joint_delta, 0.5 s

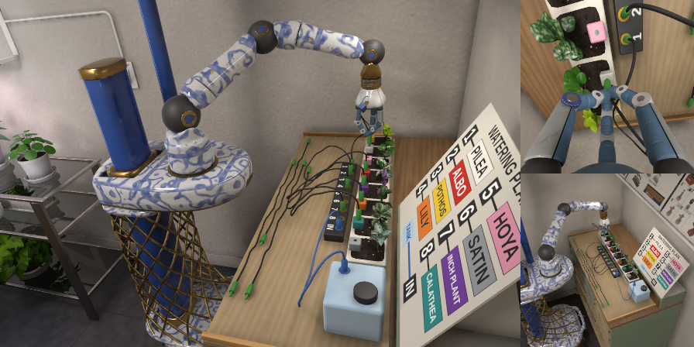R joints -52 58 -53 69 44 73 -136, 583 247 135, 1 -1 -100, -74 67 -2, 0, tips 0 -3 142, 8 4 147, -8 4 147. Torso joints 583. Base. Camera 622 -910 661, -31 81 -50, 95 29 -11

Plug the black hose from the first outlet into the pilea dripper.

R500501501501500498500516t500488505i507504499m494504499 B500500500
